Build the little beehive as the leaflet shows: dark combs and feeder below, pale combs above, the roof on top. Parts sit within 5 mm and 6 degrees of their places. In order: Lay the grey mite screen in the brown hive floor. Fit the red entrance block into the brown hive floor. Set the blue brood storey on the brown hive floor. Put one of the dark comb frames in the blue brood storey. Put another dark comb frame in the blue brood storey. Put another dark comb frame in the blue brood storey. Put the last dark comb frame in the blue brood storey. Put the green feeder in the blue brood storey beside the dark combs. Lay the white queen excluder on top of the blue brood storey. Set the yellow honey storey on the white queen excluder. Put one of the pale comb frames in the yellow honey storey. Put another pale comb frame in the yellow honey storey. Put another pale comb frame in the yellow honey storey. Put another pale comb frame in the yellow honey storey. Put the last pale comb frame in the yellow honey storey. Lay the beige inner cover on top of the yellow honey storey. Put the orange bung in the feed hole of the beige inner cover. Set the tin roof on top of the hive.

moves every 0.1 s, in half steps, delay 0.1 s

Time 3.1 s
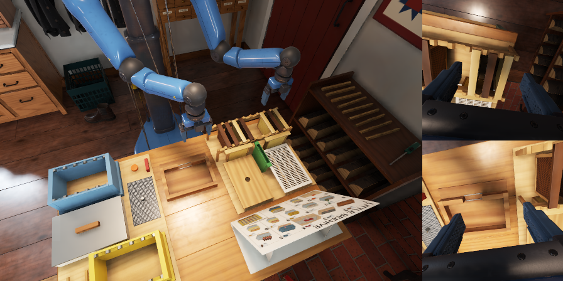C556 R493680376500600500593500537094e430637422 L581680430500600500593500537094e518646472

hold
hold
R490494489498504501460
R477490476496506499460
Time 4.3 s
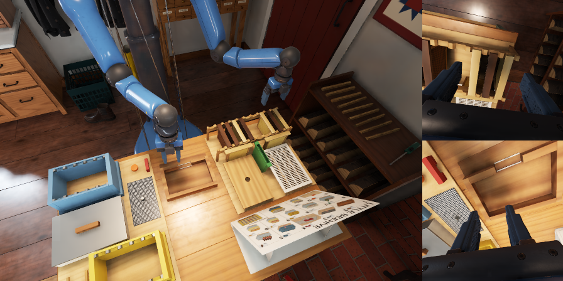C556 R468692351499598481599503513042e416643421 L581680430500600500593500537094e518646472

R433542437485518499500
R434540434484518497500
R434542434484518497500
R435544436485518499500
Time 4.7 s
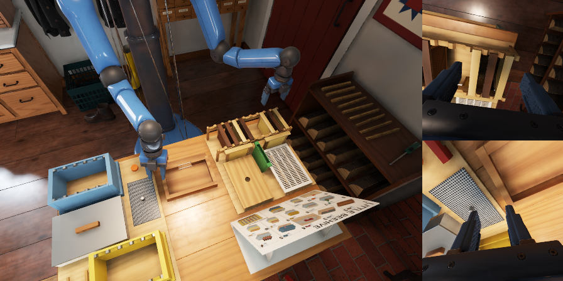C556 R453702337497596470600502498042e410645420 L581680430500600500593500537094e518646472

R439544441485518499500
R445546445487516498500
R461542461489512500500
R477534476494508500500
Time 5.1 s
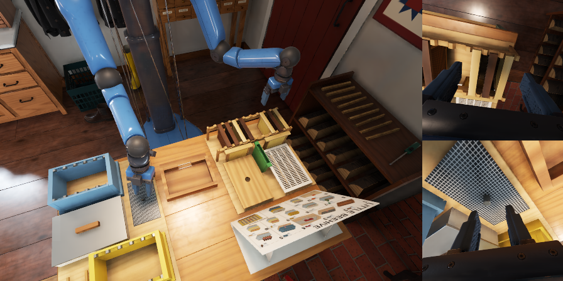C556 R440712324494592462599501485042e406644416 L581680430500600500593500537094e518646472

R490520491
hold
hold
hold
hold
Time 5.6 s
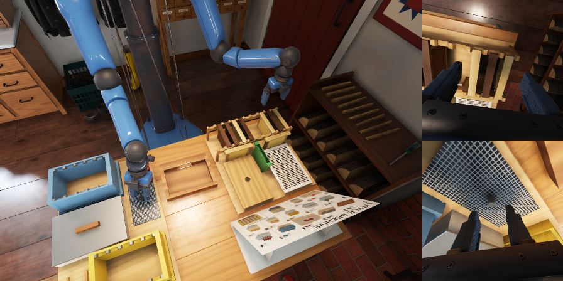C556 R438716322493591460599501483042e406644414 L581680430500600500593500537094e518646472

R500514500499500498500
R502530499
R500534500
R500530500
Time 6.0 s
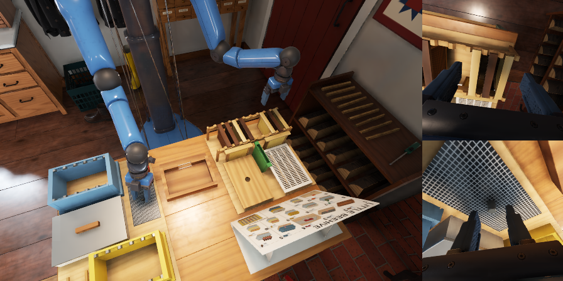C556 R438720322493591460599500483042e406643414 L581680430500600500593500537094e518646472

R500516500
hold
hold
R499500503500500500460
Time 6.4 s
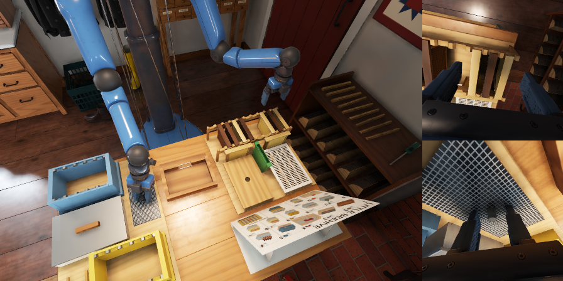C556 R438723322493591460599500483042e407642412 L581680430500600500593500537094e518646472

R500500500500500500460
R500500500500500500460
hold
hold
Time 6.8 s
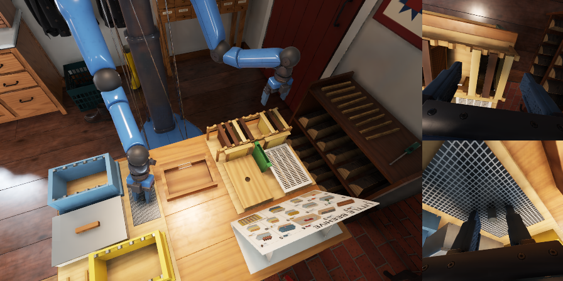C556 R438723322493591460599500483038e407642412 L581680430500600500593500537094e518646472

R500500500500500500470
hold
hold
R500486500
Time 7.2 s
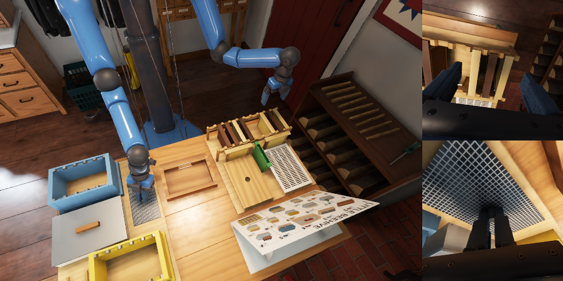C556 R438723322493591460599500483013e407642412 L581680430500600500593500537094e518646472

R501462502500498500500
R508448504500492500500
R518448509500484500500
R526462514498476501500
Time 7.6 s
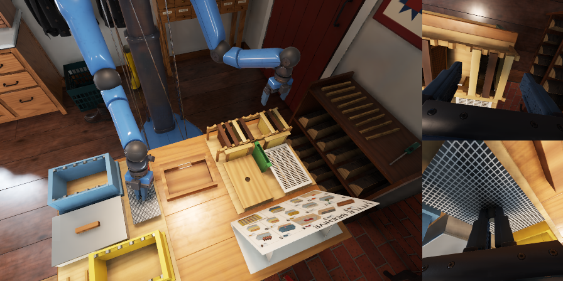C556 R440715323495591460599500487013e406644415 L581680430500600500593500537094e518646472

R536482517500468500500
R541496519500464500500
R543498521499462498500
R540498522500462500500
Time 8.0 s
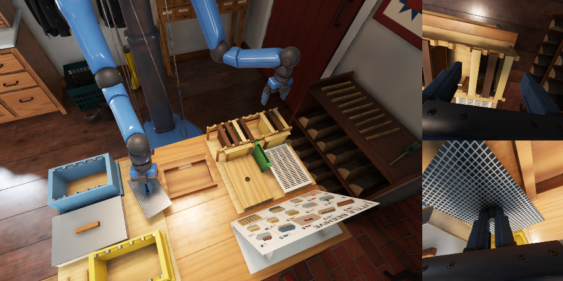C556 R448711327505591459599500512013e405646419 L581680430500600500593500537094e518646472

R540498522500462500500
R542498523500462500500
R540498524500462500500
R540498522500464500500
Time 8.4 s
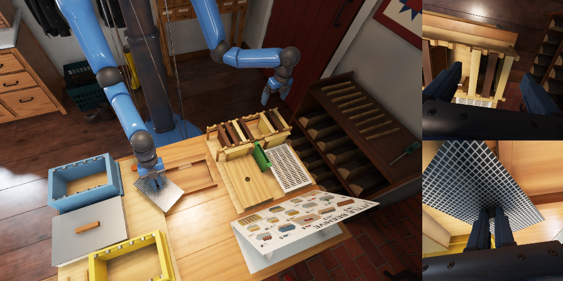C556 R457711332517591463591500541013e405647421 L581680430500600500593500537094e518646472

R540498522500462500500
R540496524501462497500
R540498524501462497500
R540498524500462500500
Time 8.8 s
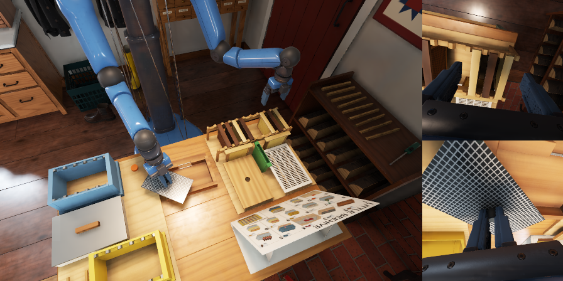C556 R466711337527591469575499566013e406646421 L581680430500600500593500537094e518646472

R538498525500464500500
R538498525500464500500
R538496525500462500500
R538496525500462500500
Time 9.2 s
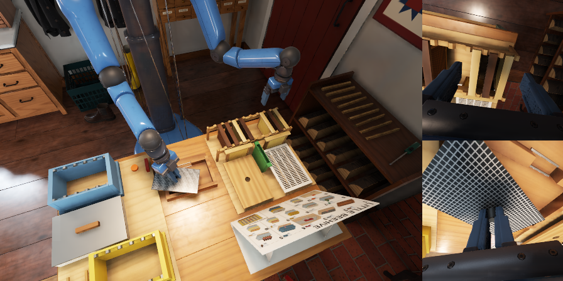C556 R475711342535591478553500585013e409645420 L581680430500600500593500537094e518646472

R538498525500462500500
R536500523500464500500
R531502521500470500500
R522512515502478499500
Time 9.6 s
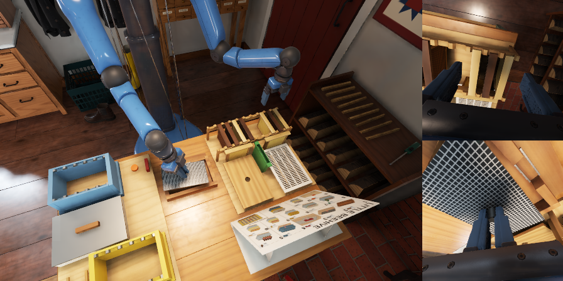C556 R483711347539591489528500596013e413643417 L581680430500600500593500537094e518646472

R512526509502486499500
R503528503500494500500
R500514500
hold
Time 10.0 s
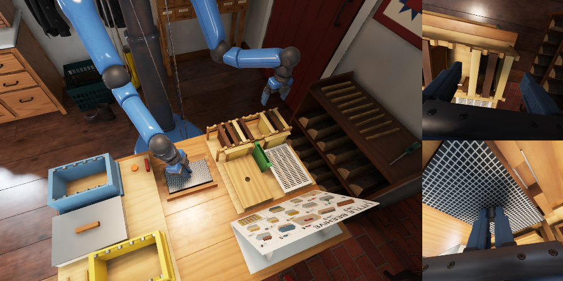C556 R486716349540591493519499598013e415640414 L581680430500600500593500537094e518646472

hold
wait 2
R501512502
R501524502
R500528500
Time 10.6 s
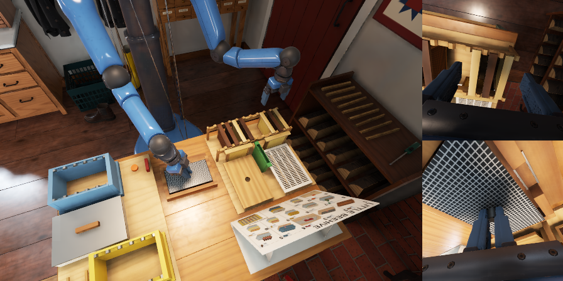C556 R486717349540591493519499598013e416640414 L581680430500600500593500537094e518646472

R500526500
R500522500
R498516501
hold
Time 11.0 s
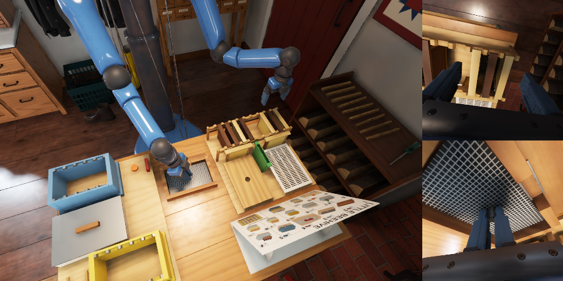C556 R486723349540591493519499598013e418638412 L581680430500600500593500537094e518646472

hold
R500500500
hold
R500500500500500500517
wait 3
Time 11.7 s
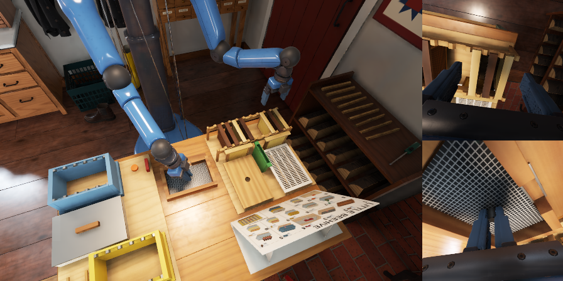C556 R486724349540591493519499598013e418638411 L581680430500600500593500537094e518646472

hold
hold
R500496500
R500478500
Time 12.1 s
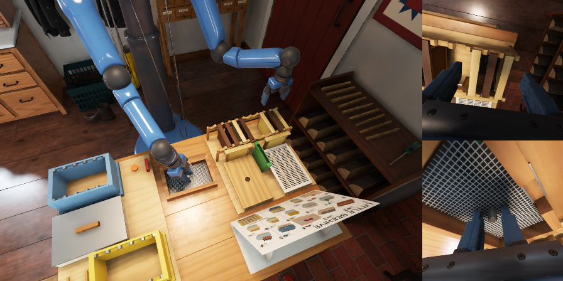C556 R486724349540591493519499598030e418638411 L581680430500600500593500537094e518646472

R498460501500502500500
R492454503500504500500
R485460505503508503500
R471472508506518506500
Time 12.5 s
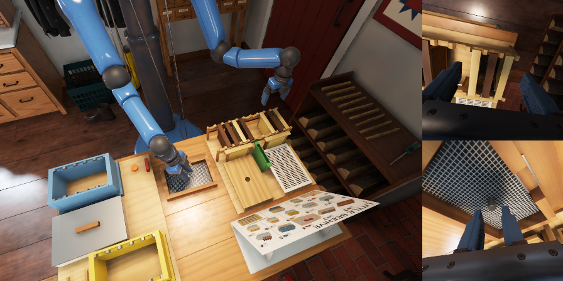C556 R485717349540591492521500598030e415641415 L581680430500600500593500537094e518646472

R458484508507526508510
R451494511508530510500
R448498514508530510500
R446500515510532509500
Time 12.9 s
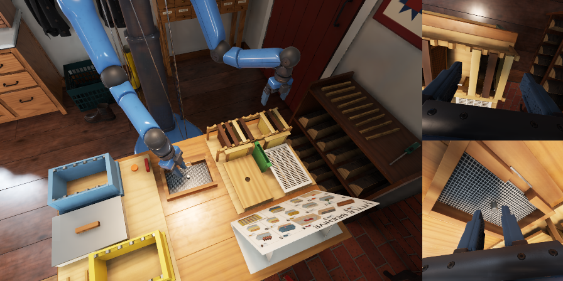C556 R477712351533594490538496592032e410645420 L581680430500600500593500537094e518646472

R448498514510532509500
R448498514508532512500
R448500514508532512500
R448500514508530510500
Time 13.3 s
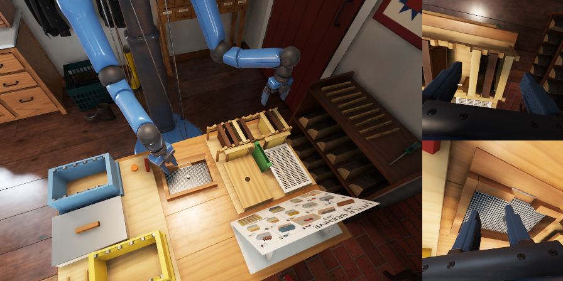C556 R465712355523597490560494580040e405648425 L581680430500600500593500537094e518646472

R446498515510530511500
R448498514510532511500
R448498514508532510500
R447498517508532510500
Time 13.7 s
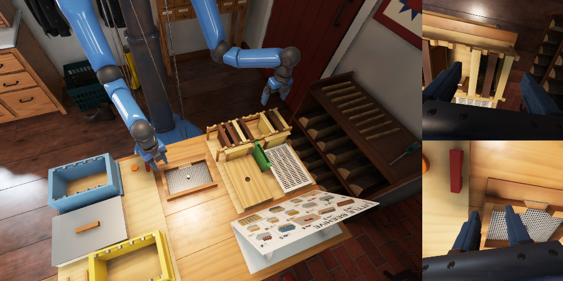C556 R453712358513599492578495563040e402650429 L581680430500600500593500537094e518646472

R447500517510532511500
R450504516508530512500
R454508514508528510500
R465516510506520506500
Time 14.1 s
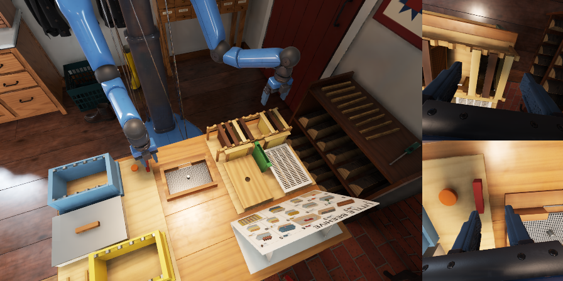C556 R442712361504600497591498541040e398651432 L581680430500600500593500537094e518646472

R479522505504512505500
R491516503
R498504501500502500500
hold
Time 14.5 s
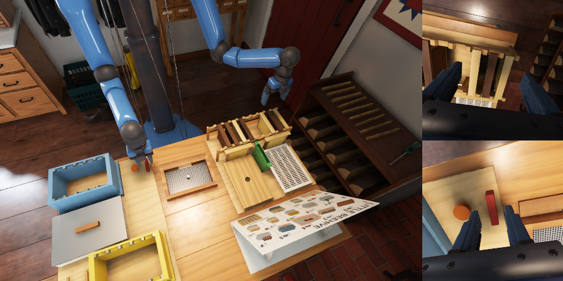C556 R436716363500600500595500531040e397652433 L581680430500600500593500537094e518646472

hold
R498516501
R500532500
R500536500
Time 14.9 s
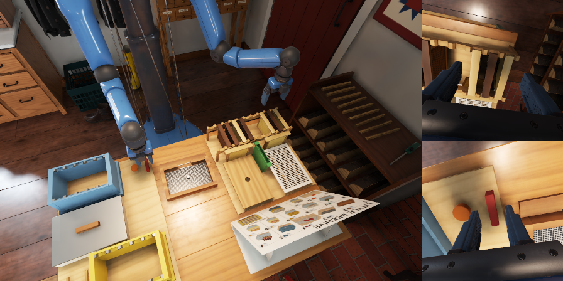C556 R436717363500600500595500531040e397652433 L581680430500600500593500537094e518646472

R500530500500500500500
R500518500
hold
hold
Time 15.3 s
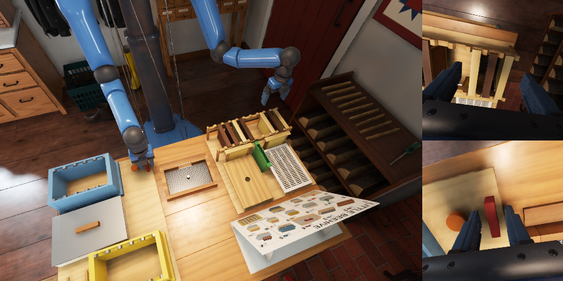C556 R436724363500600500595500531040e398652432 L581680430500600500593500537094e518646472

R500498500500500500460
hold
R500500500
hold
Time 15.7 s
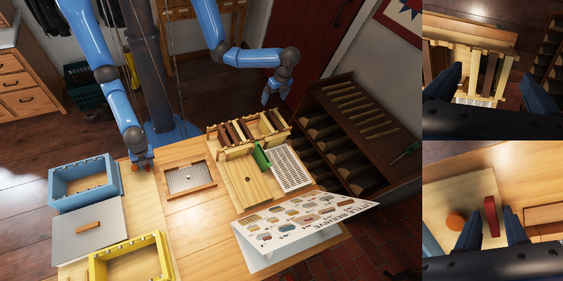C556 R436724363500600500595500531029e398652432 L581680430500600500593500537094e518646472

hold
hold
R500496500
R501476502
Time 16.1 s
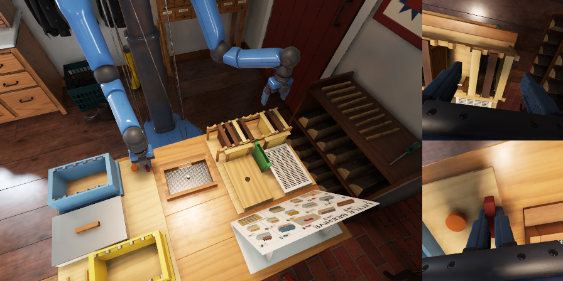C556 R436724363500600500595500531013e398652432 L581680430500600500593500537094e518646472

R503456501500498500500
R509450501500490500500
R515454501501482502500
R523470500501474502500
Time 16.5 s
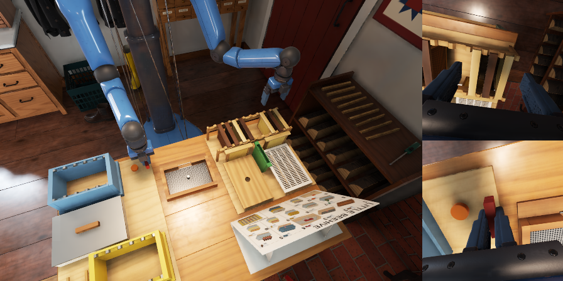C556 R438715363500600500593500536013e397652432 L581680430500600500593500537094e518646472

R532488501502468499500
R535498502502466499500
R533498503500464500500
R532498501499464498500
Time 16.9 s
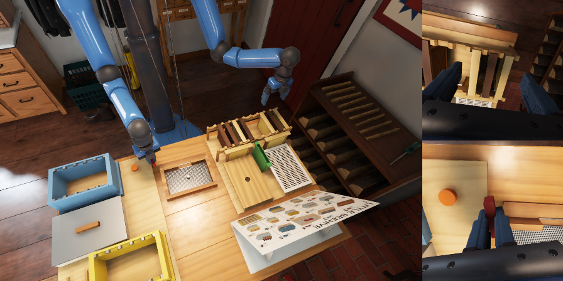C556 R445712363499600500582500558013e400651430 L581680430500600500593500537094e518646472

R533498503499464498500
R535498502500464500500
R534498501500466500500
R532498501500464500500
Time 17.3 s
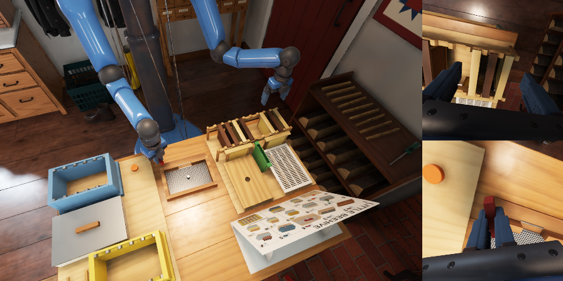C556 R452712364500600500563500578013e404649428 L581680430500600500593500537094e518646472

R532498501500464500500
R535498502500464500500
R533498503500464500500
R535498502499464498500
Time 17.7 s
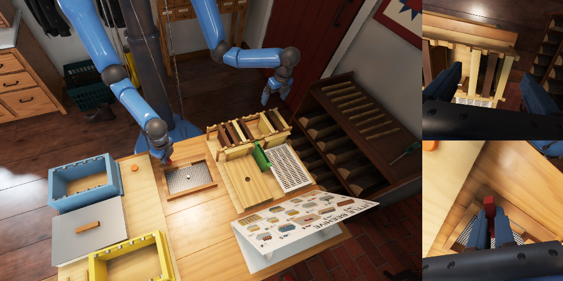C556 R460711364499600500538500592013e408648426 L581680430500600500593500537094e518646472

R533498503499466498500
R534496501500466500500
R535498502500464500500
R533498503500464500500
